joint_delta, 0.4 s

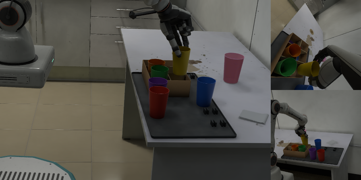R joints 2 19 108 52 37 -139, 700 81 196, 42 -14 -89, 33 95 0, 63, tips 21 23 176, 34 107 178, 9 107 178, -14 61 80, -31 59 72. Torso joints 472. Camera 452 -1637 739, 4 92 -39, 100 -2 6

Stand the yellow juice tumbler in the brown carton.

R499534502537482464486t500510499i500496499m500495499r500500500l501500500
